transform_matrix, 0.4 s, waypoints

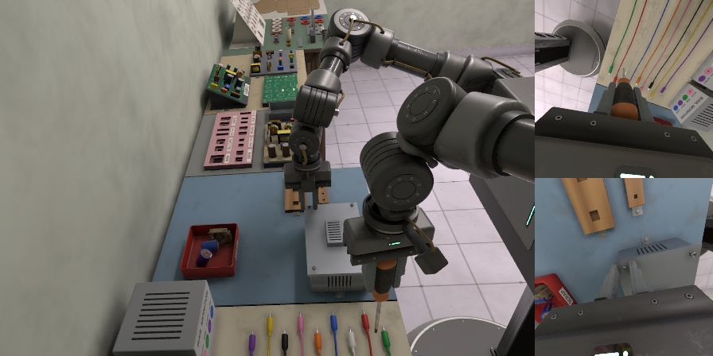R 521 -166 83, 0 1 -100, -100 -1 0, 20. L 420 224 272, 0 0 -100, 98 18 0, 29. Camera 528 615 782, 9 -79 -61, -99 -4 -10
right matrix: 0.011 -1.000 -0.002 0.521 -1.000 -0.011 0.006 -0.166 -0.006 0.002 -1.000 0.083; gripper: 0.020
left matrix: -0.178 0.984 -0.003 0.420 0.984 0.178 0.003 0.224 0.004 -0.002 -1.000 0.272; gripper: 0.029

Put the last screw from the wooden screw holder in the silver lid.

right matrix: 0.027 -1.000 -0.002 0.548 -1.000 -0.027 0.006 -0.185 -0.006 0.002 -1.000 0.157
left matrix: -0.179 0.984 -0.003 0.420 0.984 0.179 0.003 0.224 0.004 -0.002 -1.000 0.272; gripper: 0.000
